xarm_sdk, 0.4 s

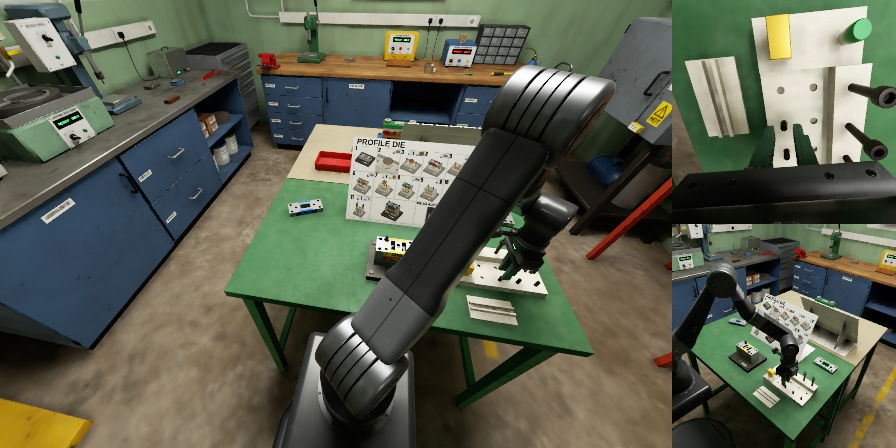R 421 -388 923, 0 0 -100, 100 1 0, 22. Base. Camera -88 12 1538, 70 13 -70, 18 -98 0
arm.set_servo_cartesian([420.9, -388.0, 922.6, -179.9, -0.2, 90.3])
arm.set_gripper_position(173)
base.move(0.0, 0.0, 0.0)

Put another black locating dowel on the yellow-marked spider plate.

arm.set_servo_cartesian([420.3, -391.0, 896.5, -180.0, 0.2, 90.3])
base.move(0.0, -0.2, 0.0)
